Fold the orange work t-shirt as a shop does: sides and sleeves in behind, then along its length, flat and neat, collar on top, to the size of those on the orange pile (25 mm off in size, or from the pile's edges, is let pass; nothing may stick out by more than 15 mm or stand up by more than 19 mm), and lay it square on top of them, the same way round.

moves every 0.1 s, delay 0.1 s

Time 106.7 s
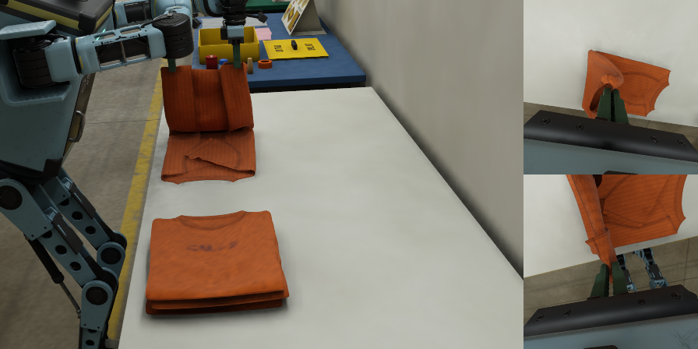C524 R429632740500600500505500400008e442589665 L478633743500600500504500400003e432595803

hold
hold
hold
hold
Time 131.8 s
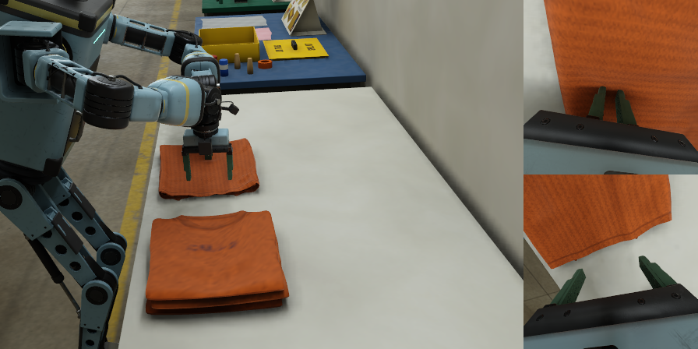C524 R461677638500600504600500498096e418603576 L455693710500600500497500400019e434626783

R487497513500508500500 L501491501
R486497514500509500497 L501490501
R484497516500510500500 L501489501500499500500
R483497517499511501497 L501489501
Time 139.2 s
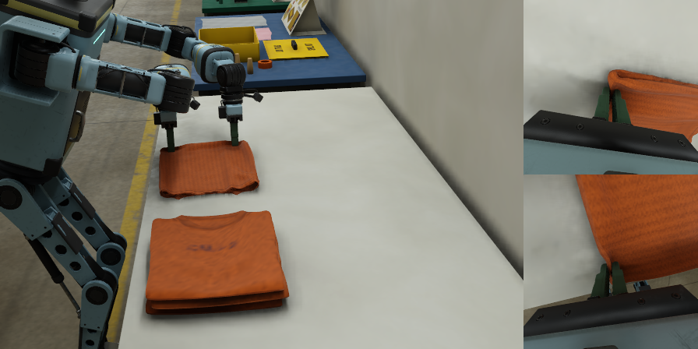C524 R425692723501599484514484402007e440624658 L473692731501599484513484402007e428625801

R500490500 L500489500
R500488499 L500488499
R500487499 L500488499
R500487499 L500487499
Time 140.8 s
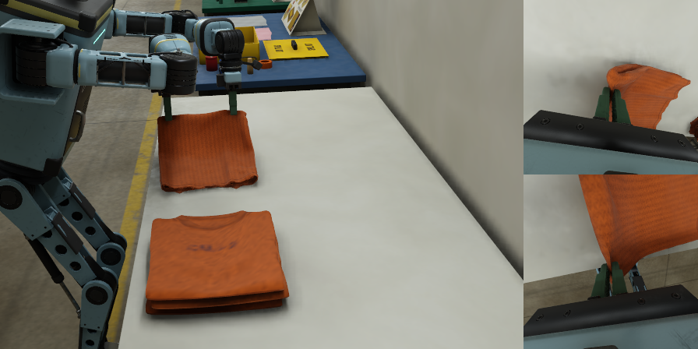C524 R425665722501599486515486402007e444611656 L474665730501599486515486402007e431612802

R501478500 L500478500502501500500
R501478500501501501500e503480498 L501478500
R501478501502501501500e503472498 L501478499
R501478501e502477497 L501478499502500500500
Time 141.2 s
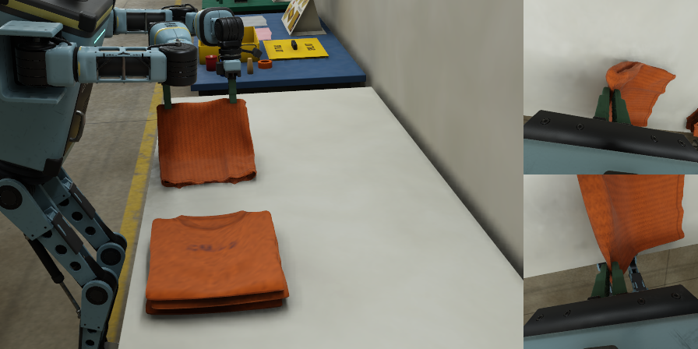C524 R426655722500599488514488402007e445605655 L474656729501599488514488402007e433608801

R501477500502500500500 L501477500
R501477500 L501477500502501500500
R501478501501501500500 L501477500502501501500
R501478501501501500500 L501477499
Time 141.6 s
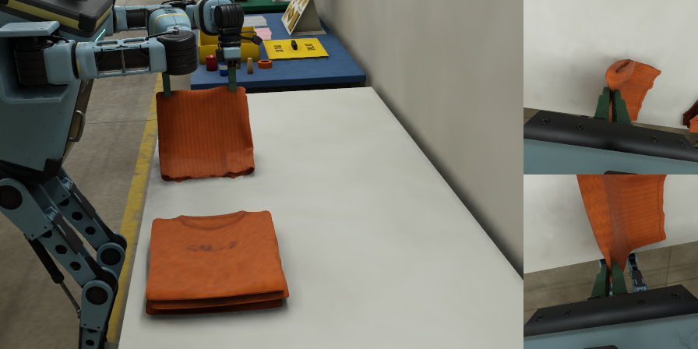C524 R426645723500600490514490401007e446597654 L475646729501600491513491401007e434603800

R501477501502500500500e500480497 L501477499502500500500e502484496
R501477500502500500500e499473495 L502477500
R501477500e499477495 L502477500502501500500
R501478501501501501500e499485497 L501478500
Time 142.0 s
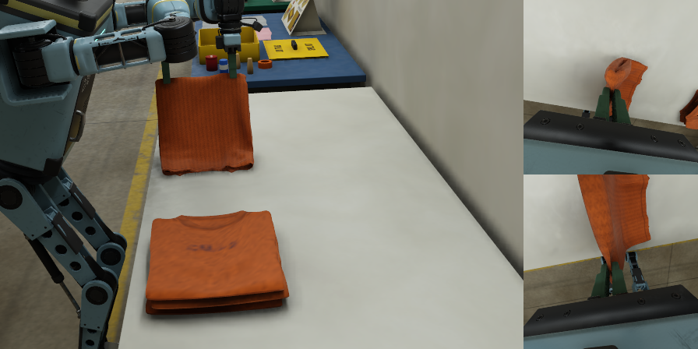C524 R427635723501600493513493401007e445589653 L475636729500600493513493401007e435596798

R502479501502501501500 L501479500502501500500
R502478501 L501479501
R501479501501501500500 L501479500502500500500
R501479502502501500500 L501479501502500500500e500481495
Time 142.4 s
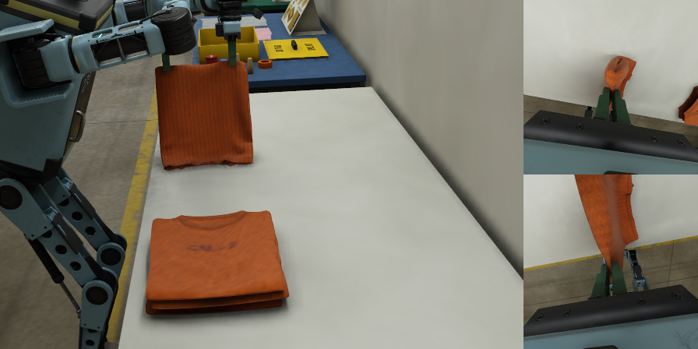C524 R427626723500600495512495401007e445583652 L476627729500600495512495401007e436591795

R501480502e497482497 L501479501502501500500e498476496
R501481502502500500500e495476497 L501480501502501500500e498479496
R501482502e495481497 L501482501e498479496
R502482502502501500500 L502482502501500500500e497478496
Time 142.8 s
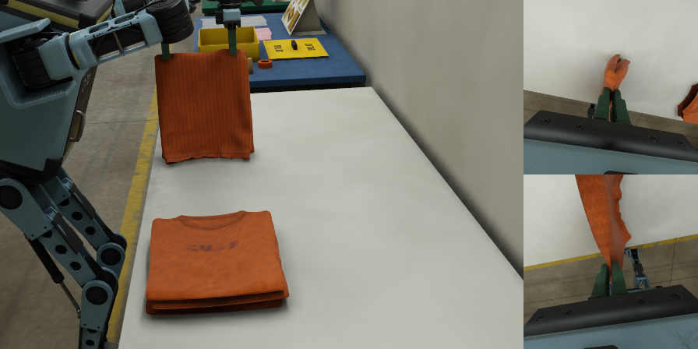C524 R428618724500600498511498401007e443576651 L476618729500600498511498401007e435583793

R502482503 L502482502502500500500
R502483503 L501483502
R501484503501500500500 L501484502501501500500e498485495
R501485503502500500500 L501485502501501500500e496481496
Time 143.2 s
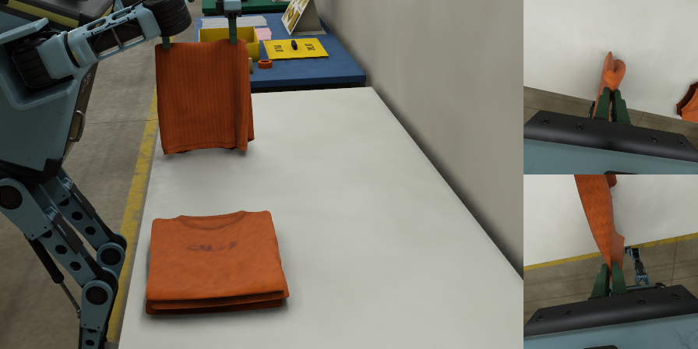C524 R429610725500600500510500401007e442571651 L477610730500600500511500401007e434576792

R501486502 L501486501e497486496
R501486502501501500500 L501487501501500500500e499490495
R501486503e495489501 L501486502502501500500e499490495
R501489502501500500500e496488499 L501489502e497490494
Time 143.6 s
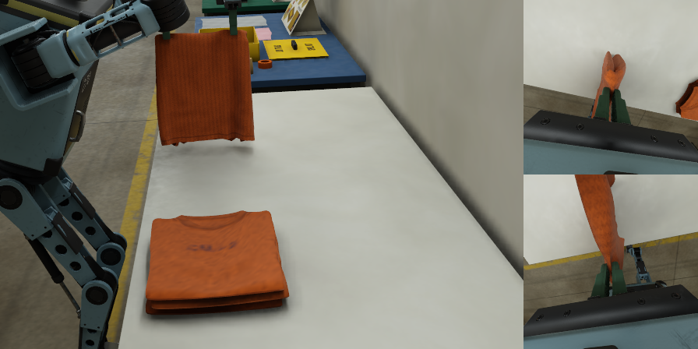C524 R429604726500600502510502400007e441568652 L478604731500600502510502401007e433569790

R501490502501500500500e495487498 L501489501e496488497
R501490502e495488498 L501490501501500500500e495487497
R500494501501500500500e497493499 L500494501e498494498
Le500499499
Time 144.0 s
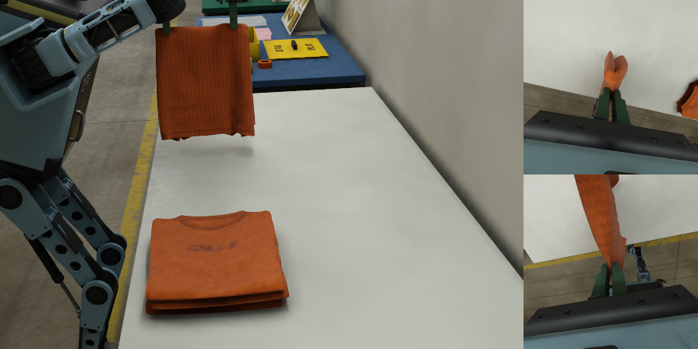C524 R429599727500600503510503401007e439563651 L478600732500600504510504401007e431564788

hold
hold
hold
L500500500
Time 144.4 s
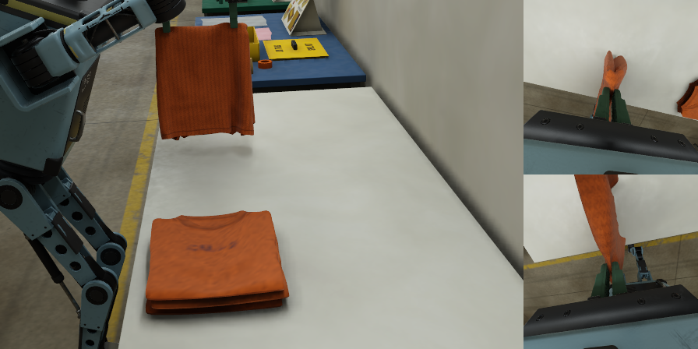C524 R429599727500600504510504401007e439563651 L478600732500600504509504401007e431564788

hold
hold
hold
hold
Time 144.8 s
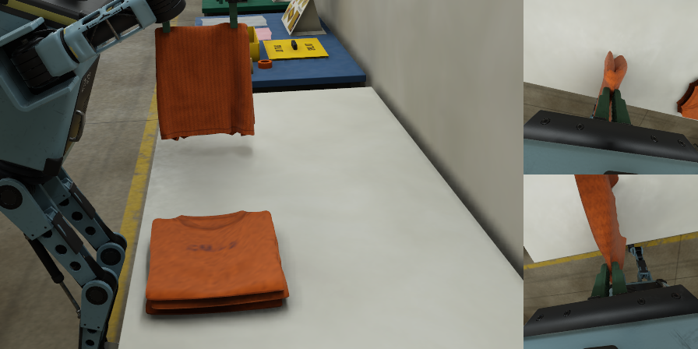C524 R429599727500600504510504401007e439563651 L478600732500600504509504401007e431564788

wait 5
R500502497 L500502497
R501504493 L501504493
R501506490 L501506490
R501507489 L501506489
R501507488501500500500 L501507488501500500500
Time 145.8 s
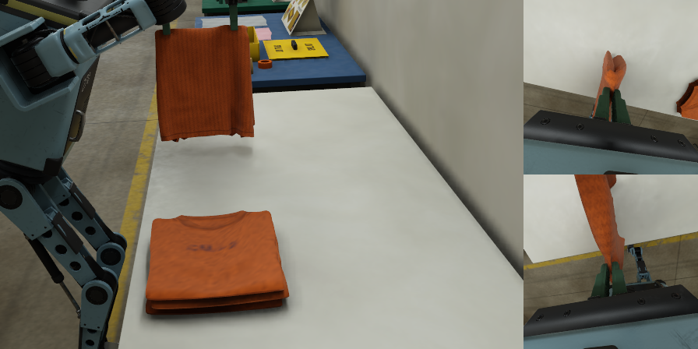C524 R430601725500600504510504401007e439564648 L478601729500600504509504401007e432565786

R501507487 L501508487
R501508486 L501509486
R501509485 L501509485
R501510484501500501500 L501509484501500500500
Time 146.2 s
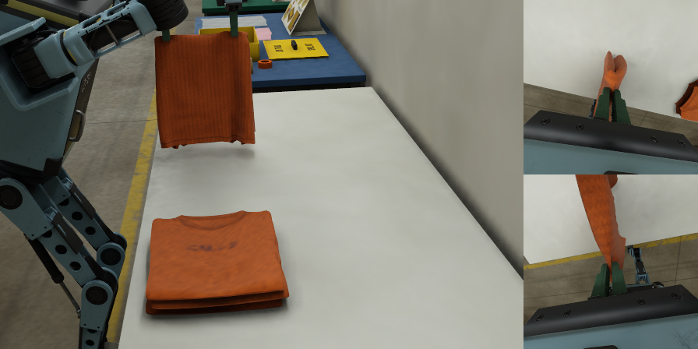C524 R430604719500600505510505401007e441566642 L479605724500600505509505401007e434566782

R501510484 L501510483
R502510483501500500500 L501511482501500500500
R502510482501501500500 L502511482501500500500
R501510482501501500500 L502510482502500500500e503500481
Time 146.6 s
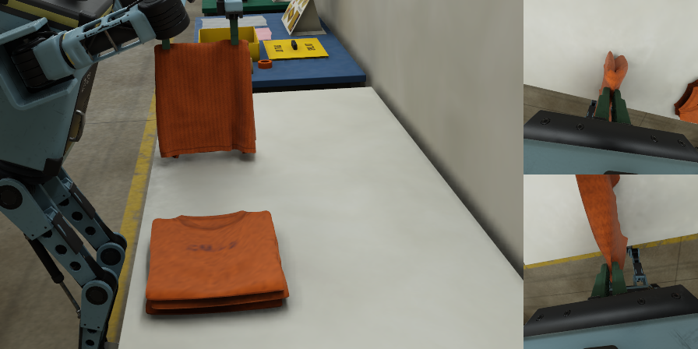C524 R430609712500600506510506401006e442570635 L479609716500600506509506401007e436568776

R501510482502500500500 L502510482
R502510482 L501509481501501500500
R502509483501500500500 L501510482501501500500
R501510483501500501500e498506480 L501510482502500500500
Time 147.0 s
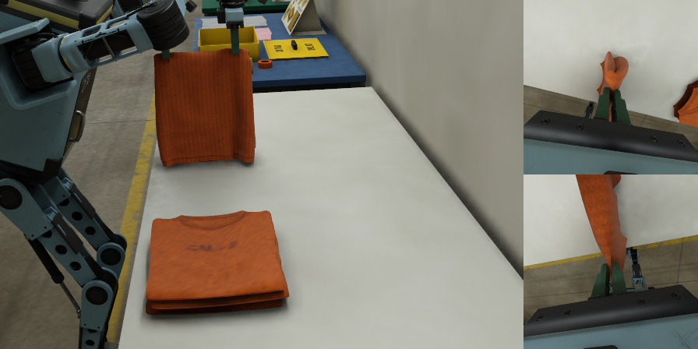C524 R431613704500600508509508401006e443574625 L479614709500600508509508401007e437569768

R501509483502501501500 L502510483502500500500
R502508484502501500500 L501509483
R502508484 L501509484501500500500
R501508486501500500500 L502508485502500500500
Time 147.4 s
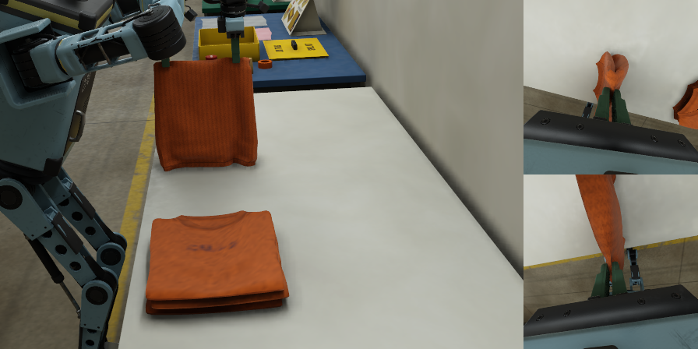C524 R431617697499599511508511401006e441577616 L480618701500599510508510401007e438572760

R501508487 L502507486
R501507488501500500500 L501507487501501500500
R501506489501500500500 L500506489501501500500
R501505490501500500500 L500506490501500500500
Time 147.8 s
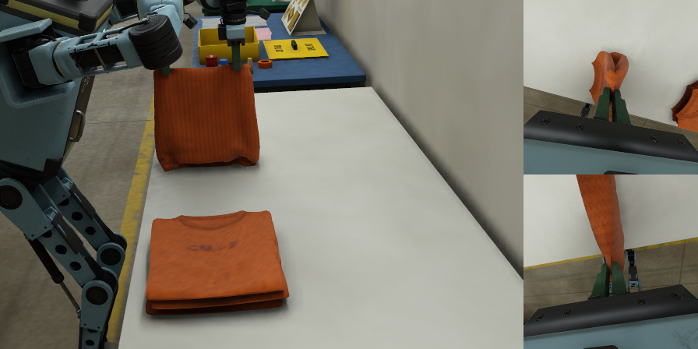C524 R431621691500599512508512401006e440581609 L480621695500599512508512401007e437574752

R501504491501500500500 L501504492501500500500
L501502495
hold
hold
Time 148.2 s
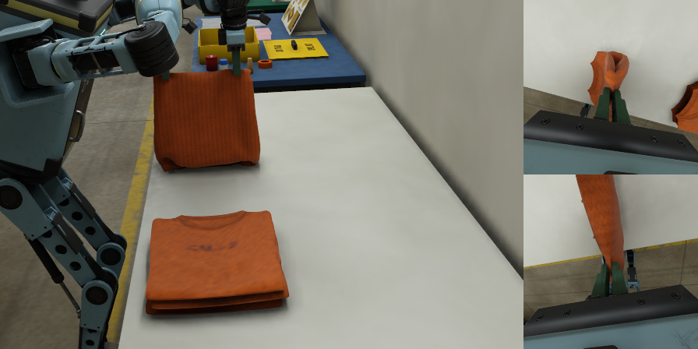C524 R432623687500599514508514401006e438583605 L480623691500599514508514401007e437575747

hold
L500500500
hold
hold
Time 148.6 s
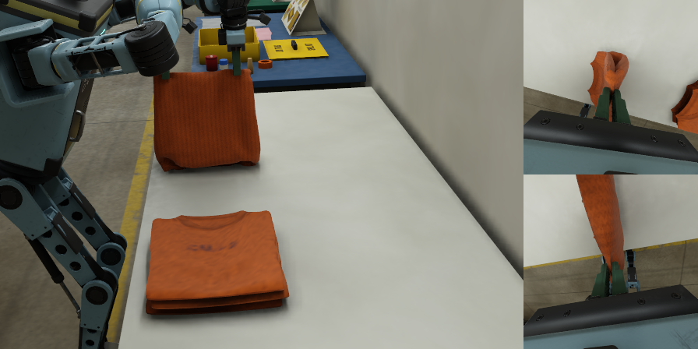C524 R432623688500599514508514401006e439583605 L481623691500599514507514401007e437575747

hold
hold
hold
hold
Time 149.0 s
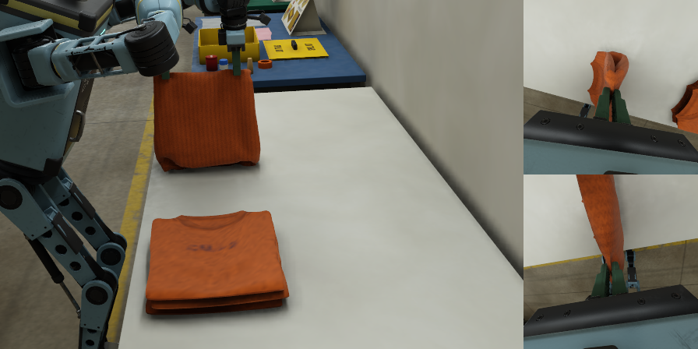C524 R432623688500599514508514401006e439583605 L480623691500599514507514401007e437575747

hold
hold
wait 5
B500499500
B500496500
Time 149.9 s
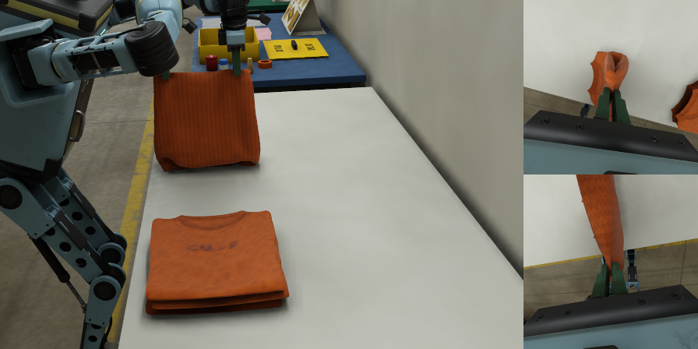C524 R432623688500599514508514401006e439583605 L481623691500599514507514401007e437575747

B501492500
B501489500
B501487500
R500500499 B501484500
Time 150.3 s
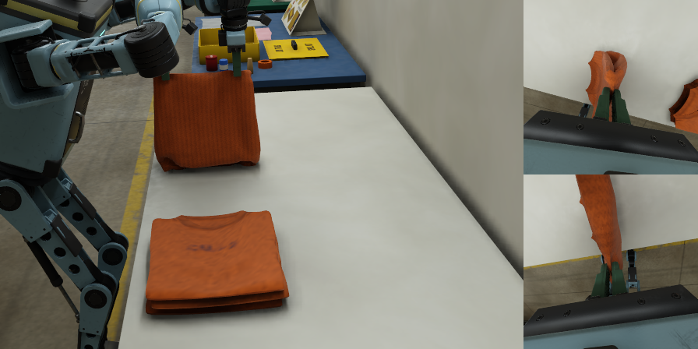C524 R432623684500599514508514401006e439583602 L481623688500599514507514401007e437575744

B501481500
B501478500
B501475500
B502473500
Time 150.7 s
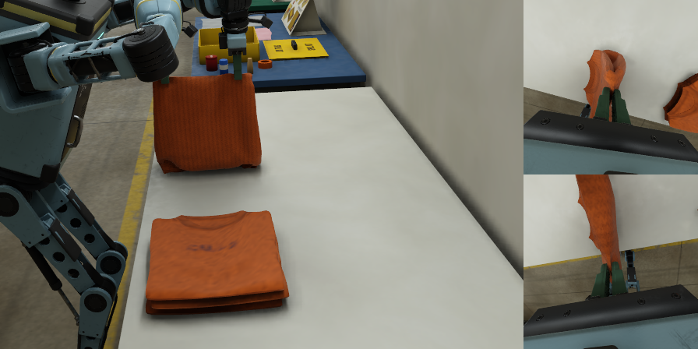C524 R433623676500599513508513401006e440583594 L482623679500599514507514401007e438575737

B502471500
B502469499
B502467499
B502466500
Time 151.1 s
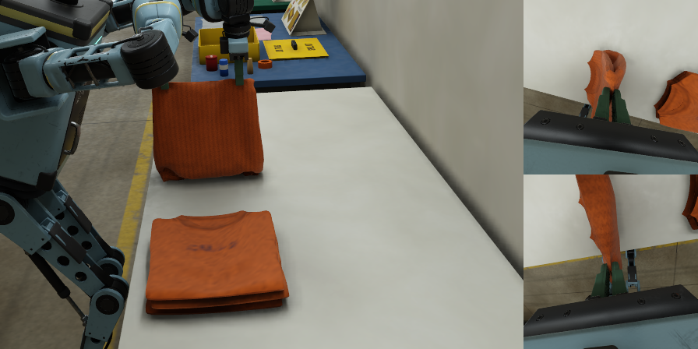C524 R434623663500599513508513401006e441583582 L483623666500599514507514401007e439575724

B502464500
B502463500
B502462500
B502461500
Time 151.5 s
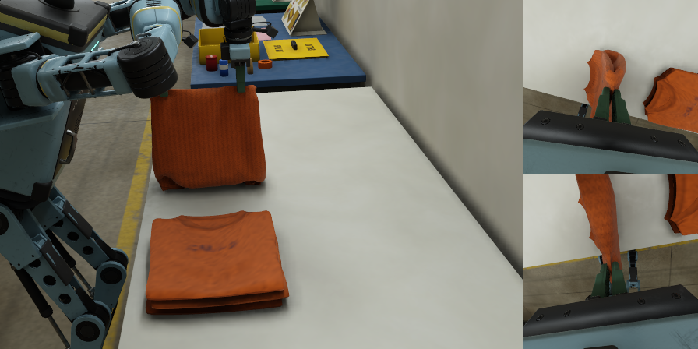C524 R436623647500599514508514401006e442583566 L485623651500599514507514401007e441575709

B503460500
B503460500
B503461500
B502461500
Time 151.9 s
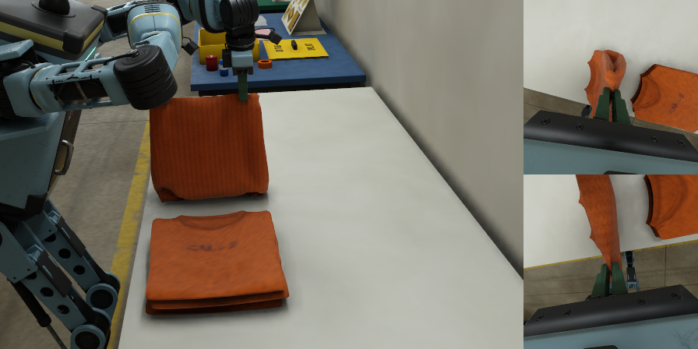C524 R438623630500599514508514401006e444583549 L487623633500599514507514401007e443575692

B502461500
B502461499
B502462499
B502463500
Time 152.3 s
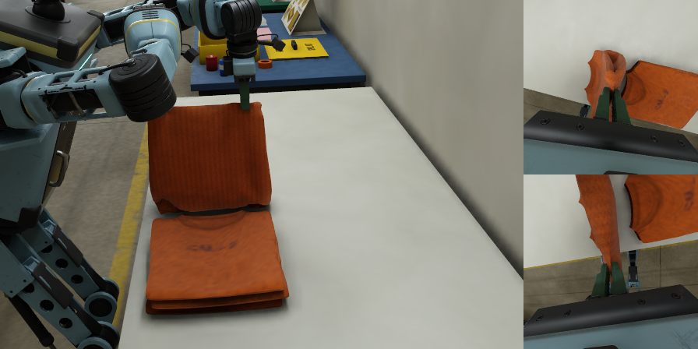C524 R439623613500599514508514401006e446583532 L488623616500599514507514401007e444575674

B502465500
B502466500
B502468500
B502470500
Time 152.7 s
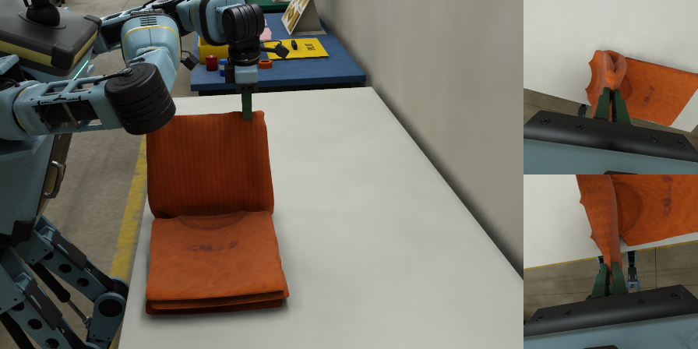C524 R441623598500599514508514401006e447583517 L489623601500599514507514401007e446575659

B502472500
B502475500
B502477500
B501479500
